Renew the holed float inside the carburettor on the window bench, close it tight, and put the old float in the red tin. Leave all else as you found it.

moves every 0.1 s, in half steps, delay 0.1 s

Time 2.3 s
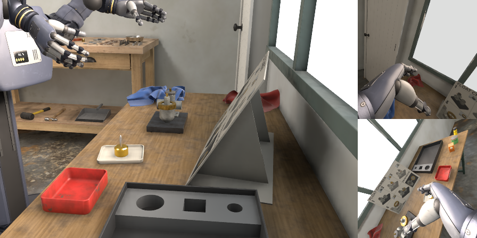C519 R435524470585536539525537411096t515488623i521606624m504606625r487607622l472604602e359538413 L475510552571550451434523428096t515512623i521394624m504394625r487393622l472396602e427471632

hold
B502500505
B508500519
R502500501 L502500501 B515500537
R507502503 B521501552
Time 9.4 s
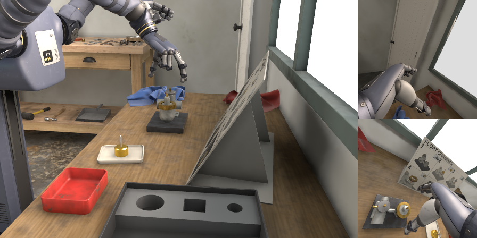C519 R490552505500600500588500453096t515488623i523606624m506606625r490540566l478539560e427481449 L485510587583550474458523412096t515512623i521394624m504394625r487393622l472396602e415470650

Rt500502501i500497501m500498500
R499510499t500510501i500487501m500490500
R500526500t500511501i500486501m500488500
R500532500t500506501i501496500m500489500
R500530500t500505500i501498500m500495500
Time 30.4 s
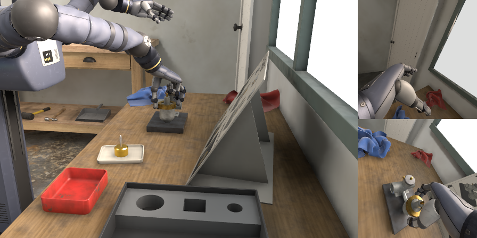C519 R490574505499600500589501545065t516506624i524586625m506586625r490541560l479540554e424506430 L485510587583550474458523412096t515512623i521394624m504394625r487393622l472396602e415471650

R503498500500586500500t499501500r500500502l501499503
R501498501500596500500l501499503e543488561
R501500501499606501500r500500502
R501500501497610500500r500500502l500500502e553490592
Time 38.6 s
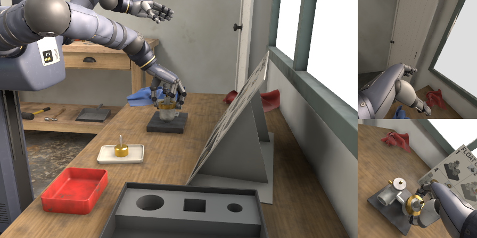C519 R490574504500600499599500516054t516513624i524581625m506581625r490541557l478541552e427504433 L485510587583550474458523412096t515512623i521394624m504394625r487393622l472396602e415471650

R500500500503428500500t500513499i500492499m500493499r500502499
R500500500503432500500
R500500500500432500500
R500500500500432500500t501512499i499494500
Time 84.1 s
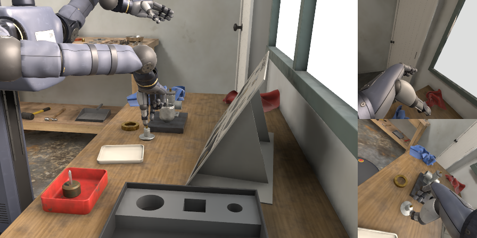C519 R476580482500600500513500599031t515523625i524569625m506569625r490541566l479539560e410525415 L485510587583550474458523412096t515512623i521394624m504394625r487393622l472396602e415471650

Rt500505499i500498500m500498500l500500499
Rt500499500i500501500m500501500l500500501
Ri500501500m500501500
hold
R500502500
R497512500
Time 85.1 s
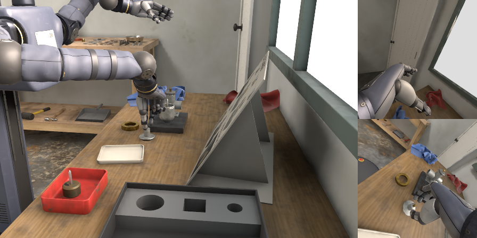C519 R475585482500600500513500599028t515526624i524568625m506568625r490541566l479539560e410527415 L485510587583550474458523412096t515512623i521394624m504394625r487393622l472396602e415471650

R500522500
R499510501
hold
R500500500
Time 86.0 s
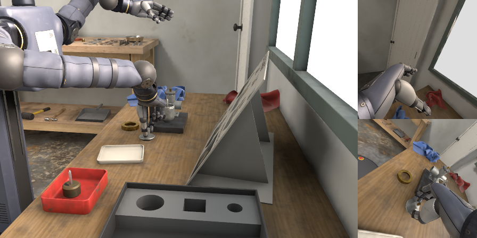C519 R475590482500600500513500599021t515529624i524564625m506565625r490541566l479539560e410529416 L485510587583550474458523412096t515512623i521394624m504394625r487393622l472396602e415471650

Rt500503500i500495500m500496500
Rt500503500i500495500m500496500
Rt499503500i500495500m500496500
Rt499499500i500495500m500496500
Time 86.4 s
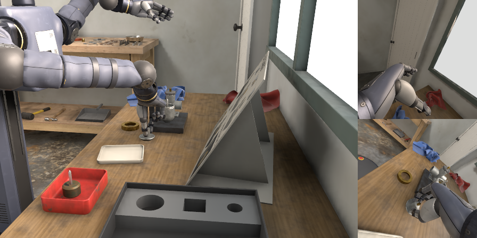C519 R475590482500600500513500599014t515531624i524559626m506561625r490541566l479539560e410529416 L485510587583550474458523412096t515512623i521394624m504394625r487393622l472396602e415471650

Ri499500500m500498500
Rt501505499i499498499m500499499l500500499
Rt502511498i499497499m500499499r500500497l500500497
Rt501509498l501500497
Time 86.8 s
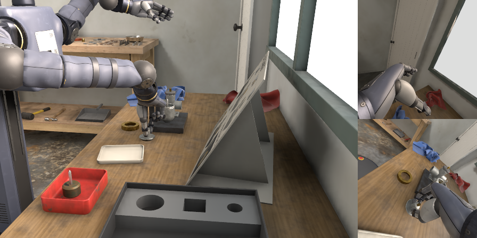C519 R475590482500600500513500599012t515532624i524558626m506559625r490541565l479539559e410529416 L485510587583550474458523412096t515512623i521394624m504394625r487393622l472396602e415471650

R500498500t501508498i499496499m500497499r500500497
R499486501i499495498m500496499r499500497l501500497
R501472504
R505454514r500500497e510474505
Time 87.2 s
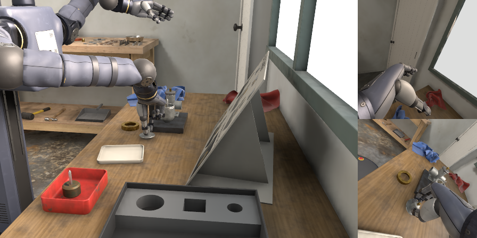C519 R475587482500600500513500599011t515533624i524558626m506559625r490540561l479539555e410528415 L485510587583550474458523412096t515512623i521394624m504394625r487393622l472396602e415471650

R510440526r500501497l500500498
R516430539500498500500t501508498l500500498
R521426551r500501498l500501498
R529432557501498501500r500501498
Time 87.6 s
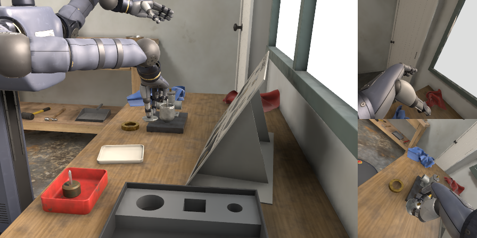C519 R478574489500600500513500599011t515532624i524558626m506559625r490541558l479539553e413523418 L485510587583550474458523412096t515512623i521394624m504394625r487393622l472396602e415471650

R539440559
R544454555500498500500l500501499e550474550
R540468548r499501499e545478548
R528484531
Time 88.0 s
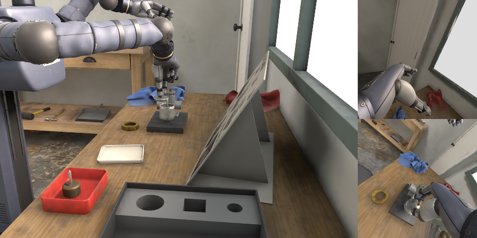C519 R487563501499600500511500599011t515532624i524558626m506559625r490542557l478541552e424518427 L485510587583550474458523412096t515512623i521394624m504394625r487393622l472396602e415471650

R515498516
R508504506
R505502503
hold
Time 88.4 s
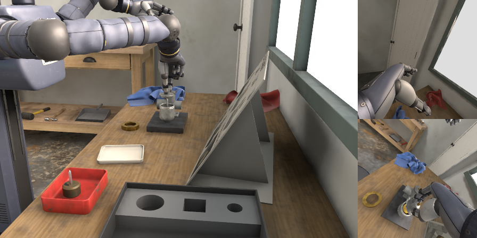C519 R490562504499600500511500599011t515532624i524557626m506559625r489543556l478541552e429517432 L485510587583550474458523412096t515512623i521394624m504394625r487393622l472396602e416470650

hold
hold
hold
R500506506484498501500
R501512513470498503500
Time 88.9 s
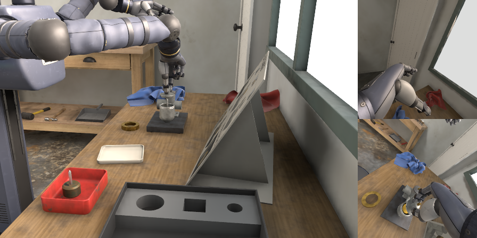C519 R490562504500600500511500599011t515532624i524558626m506559625r489543556l478541552e429517432 L485510587583550474458523412096t515512623i521394624m504394625r487393622l472396602e416470650

R502516514470500503500
R501518507479500500500
R499518499489500499500
R499516496
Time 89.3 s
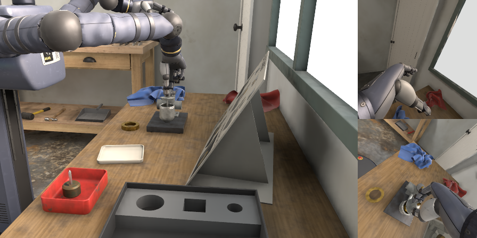C519 R490565506498598481510519598011t515532624i524557626m506559625r489543556l478541552e433513439 L485510587583550474458523412096t515512623i521394624m504394625r487393622l472396602e416470650

R500514497
R499512499e501500501
R500508500
R500502500500500500500
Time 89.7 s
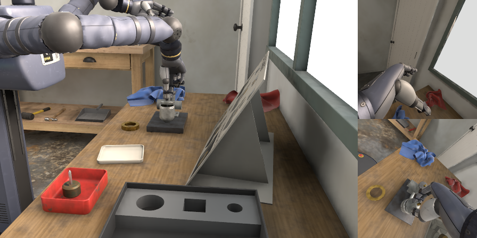C519 R490569505498598480510520597011t515532624i524557626m506559625r489543556l478541552e433514439 L485510587583550474458523412096t515512623i521394624m504394625r487393622l472396602e415470650

R500498503
R500500506
R501500507
R501500507
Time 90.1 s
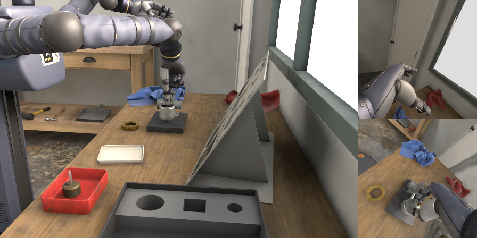C519 R490569506498598480510520597011t515532624i524557626m506559625r489543556l478541552e434514439 L485510587583550474458523412096t515512623i521394624m504394625r487393622l472396602e415471650

R500500500507500499500
R499502496516500499500
R499504493520500498500
R499506490523500498500
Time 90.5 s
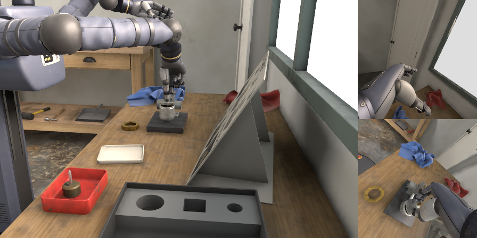C519 R490569506498599487510513599011t515532624i524557625m506559625r489543556l478541552e432517436 L485510587583550474458523412096t515512623i521394624m504394625r487393622l472396602e415471650

R499506490520500498500
R499506493514500498500
R499502496507500499500
R500502497503500500500
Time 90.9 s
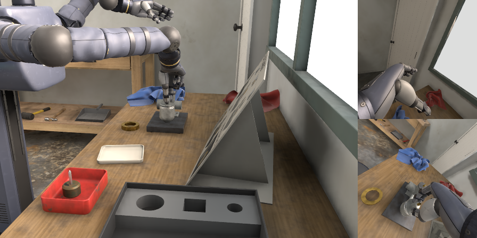C519 R490570505500600499510501599011t515532624i524557625m506559625r489543556l478541552e429521432 L485510587583550474458523412096t515512623i521394624m504394625r487393622l472396602e415471650

Rm499496498l500501499
R500500500
Rt501506498i499497499m500497498
Rt500502500i500499500m501499500l500499500
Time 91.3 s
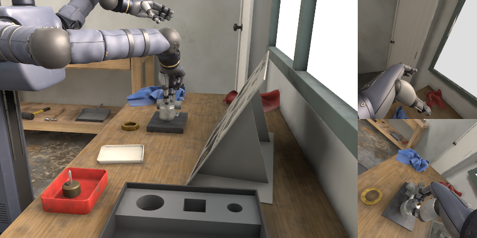C519 R490571505500600500510500599010t515532624i524557625m506558625r489543556l478542551e429521432 L485510587583550474458523412096t515512623i521394624m504394625r487393622l472396602e415471650

Rt500499500i500501500m501501501l500499501
Rt500498500i500502500m500503501
Rt500497500i500503500m500504500
Rt500496500i500504500m500505500
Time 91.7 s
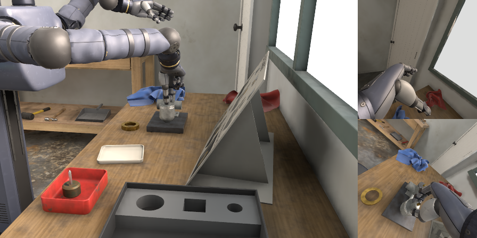C519 R490571505500600500511500599014t515531625i524559626m506560626r489543556l477541551e429521432 L485510587583550474458523412096t515512623i521394624m504394625r487393622l472396602e415471650

Rt500489500i500513500m500512500r501498503l501499503
Rt500482500i499516500m500518500r501497504
Rt500476500i500523500m500519500r500498507l501498504
Ri500520500m500519500l501498503
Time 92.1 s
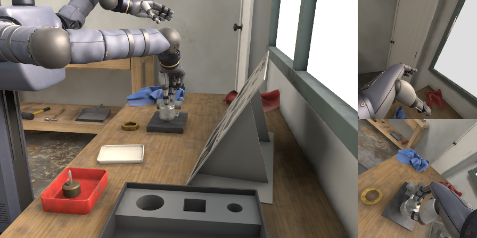C519 R490571504500600500510500599037t515520625i524571626m506573626r490541559l478540554e429521432 L485510587583550474458523412096t515512623i521394624m504394625r487393622l472396602e415471650

Rr500500504l501499503
hold
Rr500500502l500500502
Rm500504500
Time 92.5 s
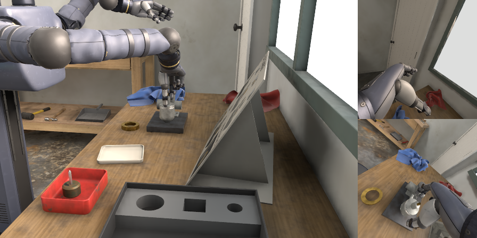C519 R490571504500600500511500599073t515502625i524591626m506589626r490540565l479539558e429521432 L485510587583550474458523412096t515512623i521394624m504394625r487393622l472396602e415471650

R500496503
R500482503m500504499l500501501
R499468501m500504499e501482501
R489458499500504500500m500500499e491472492 Le500500500
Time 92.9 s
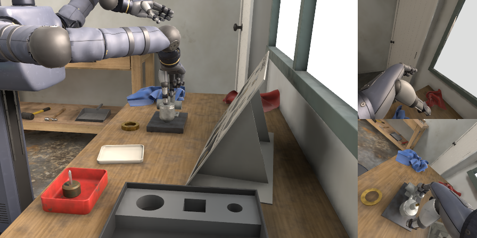C519 R490568505500600500510500599075t515502625i524591626m506593625r490540566l478539559e429521432 L485510587583550474458523412096t515512623i521394624m504394625r487393622l472396602e415471650

R472458498500510500500
R442492498500520500500m500498501
R419528497500528500500m500499501
R409554498500532500500e441498446
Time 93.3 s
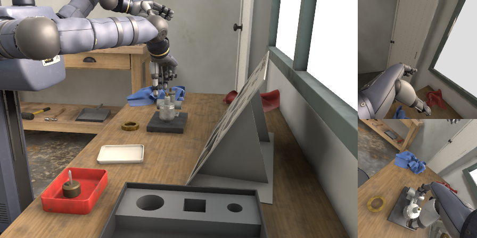C519 R479565505500600500524500597075t515502625i524591626m506592625r490540566l478539560e421516424 L485510587583550474458523412096t515512623i521394624m504394625r487393622l472396602e415471650

R411560499501532501500
R421560501501530501500
R433556500501524501500
R459546499500514500500
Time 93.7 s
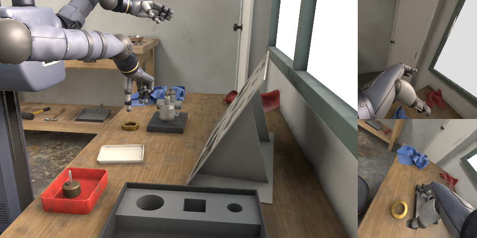C519 R463577505500600500543500590075t515502625i524591626m506592626r490540566l478539560e412517417 L485510587583550474458523412096t515512623i521394624m504394625r487393622l472396602e415471650

R483532499500506500500
R496520501
R499510501
R500504500500502500500
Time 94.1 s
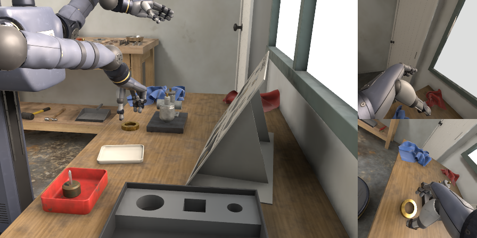C519 R459583505500600500547500588075t515502625i524591626m506591626r490540566l478539560e410519415 L485510587583550474458523412096t515512623i521394624m504394625r487393622l472396602e415471650

hold
hold
hold
R500512500
R499526499
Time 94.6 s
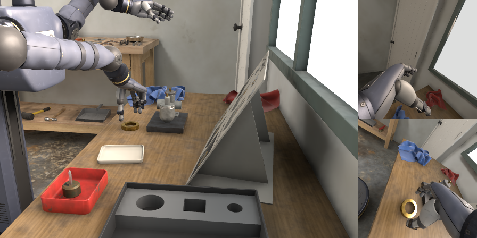C519 R459583505500600500548500588075t515502625i524591626m506591626r490540566l478539560e410520415 L485510587583550474458523412096t515512623i521394624m504394625r487393622l472396602e415471650

R499536499
R499538499e505508503
R500532500e507506505
R500520500
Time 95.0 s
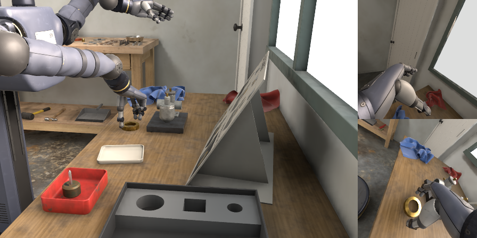C519 R459590505500600500548500588075t515502625i524591626m506591626r490540566l478539560e411522416 L485510587583550474458523412096t515512623i521394624m504394625r487393622l472396602e415471650

R500510500
hold
hold
R500500500499498501500t500503500i500498500m500496500
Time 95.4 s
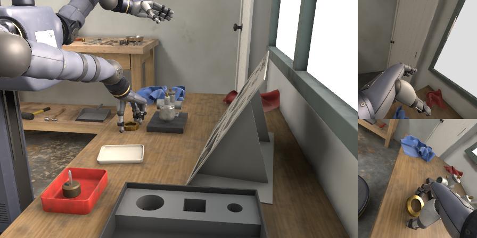C519 R459593505500600500548500588075t515502625i524591626m506591626r490540566l478539560e411523416 L485510587583550474458523412096t515512623i521394624m504394625r487393622l472396602e415471650

Rt500511500i500490500m500488500
R500502500500500500500t500511500
Rt500501500i500502500m500499500
Rt500506499i500498499m500497499r500500499l501500499
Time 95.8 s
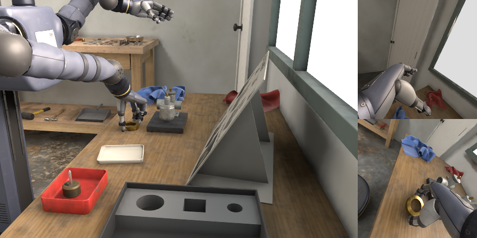C519 R459593505500600500547500588057t515511625i524582626m506582625r490540566l478539560e411523416 L485510587583550474458523412096t515512623i521394624m504394625r487393622l472396602e415471650

Rt501514498i499494499m500493498r500500497l501500497
Rt501523497i499488499m500489498
Rm500490498r500500497l501500497
R500498500t501520497i499489499m500488498r500500497l501500498
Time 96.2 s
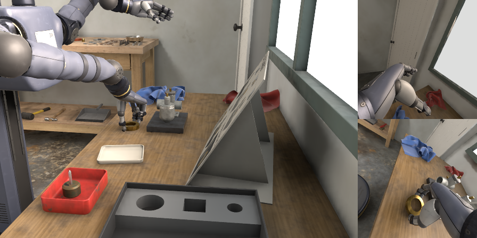C519 R459593505500600500547500588053t515514624i524582625m506581625r490540563l479539557e411523416 L485510587583550474458523412096t515512623i521394624m504394625r487393622l472396602e415471650

R500484500t501518497i499490499l500500498
R500468500t501516498i500491500m500490499r500500497l500500498
R500458500t500514499i500493500m500491499l500500498
R501452501t500513499m500492499r500501497l500501498
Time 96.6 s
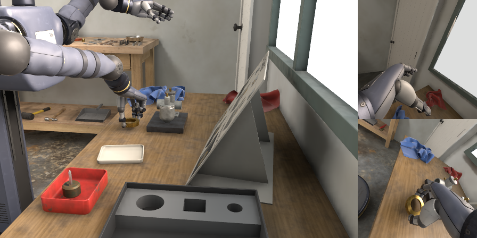C519 R459589505500600500547500588053t515514624i524581626m507581625r490540560l479539554e411522416 L485510587583550474458523412096t515512623i521394624m504394625r487393622l472396602e415471650

R508446500t500512499i499495500m499493499l500501498
R518442500500502500500t500511499m499494499r500501498
R541438498500506500500t500510499i499496499r500501499l500501499
R564434497499508501500m500495499r500501499l500501499e523468520
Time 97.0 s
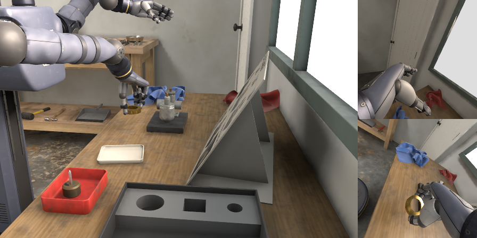C519 R462577504500600500548500587053t515513625i524581626m506580625r490541557l478540552e410517416 L485510587583550474458523412096t515512623i521394624m504394625r487393622l472396602e415471650

R578434497499510501500r500501499e531470526
R582436499500510500500i500496500r499501499l500501499e532472530
R581452503500510500500r499501499
R576466507500508500500
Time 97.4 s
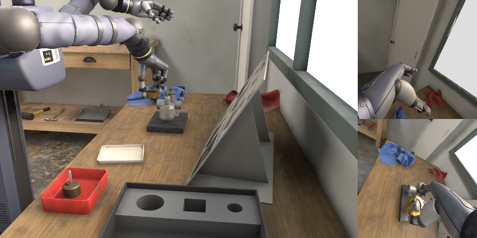C519 R481562504499600500555501583053t515513624i524582625m506581625r490542556l478542551e418510423 L485510587583550474458523412096t515512623i521394624m504394625r487393622l472396602e415471650

R555484507500506500500
R531498505t500511499i500495500m500494499r500501500
R513502502500502497500
R506502500
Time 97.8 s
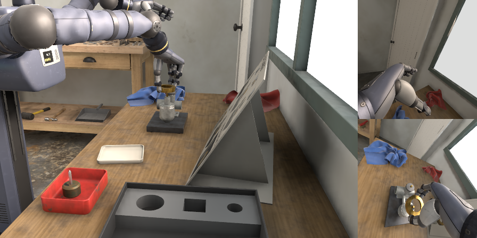C519 R490560505499600500558501582053t515513624i524581626m506581625r490543556l478542551e423510427 L485510587583550474458523412096t515512623i521394624m504394625r487393622l472396602e415471650

hold
hold
hold
Re499484501
Re497466505
